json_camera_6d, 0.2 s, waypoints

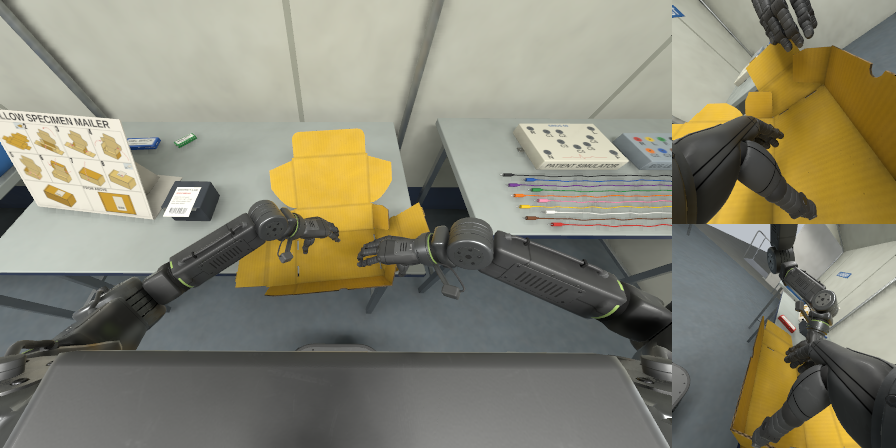R 105 103 536, -16 49 86, -96 -28 -2, 81, tips 13 -11 103, 18 89 104, 4 89 105, -11 90 102, -24 87 86. L -42 58 654, 6 52 85, -92 35 -15, 81, tips 15 9 103, 18 -89 104, 3 -85 106, -11 -90 102, -24 -88 86. Base. Head 0 57. Camera 1413, 0 -54 -84
{"right": {"position": [0.105, 0.103, 0.536], "rotation": [-0.228, 0.825, -0.517, -0.960, -0.280, -0.022], "gripper": 0.081, "thumb": [0.013, -0.011, 0.103], "index": [0.018, 0.089, 0.104], "middle": [0.004, 0.089, 0.105], "ring": [-0.011, 0.090, 0.102], "little": [-0.024, 0.087, 0.086]}, "left": {"position": [-0.042, 0.058, 0.654], "rotation": [0.375, 0.781, -0.499, -0.925, 0.350, -0.148], "gripper": 0.081, "thumb": [0.015, 0.009, 0.103], "index": [0.018, -0.089, 0.104], "middle": [0.003, -0.085, 0.106], "ring": [-0.011, -0.090, 0.102], "little": [-0.024, -0.088, 0.086]}, "base": [0.000, 0.000, 0.000], "head": [0.005, 1.003]}

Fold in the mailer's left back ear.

{"right": {"position": [0.065, 0.069, 0.567], "rotation": [-0.121, 0.835, -0.536, -0.991, -0.130, 0.020], "gripper": 0.081, "thumb": [0.013, -0.011, 0.103], "index": [0.018, 0.089, 0.104], "middle": [0.004, 0.089, 0.105], "ring": [-0.011, 0.090, 0.102], "little": [-0.024, 0.087, 0.086]}, "left": {"position": [-0.065, 0.039, 0.614], "rotation": [0.535, 0.711, -0.457, -0.841, 0.499, -0.209], "gripper": 0.080, "thumb": [0.012, 0.011, 0.103], "index": [0.018, -0.089, 0.104], "middle": [0.003, -0.088, 0.106], "ring": [-0.011, -0.090, 0.102], "little": [-0.024, -0.088, 0.086]}, "base": [0.000, 0.000, 0.000], "head": [0.005, 1.003]}
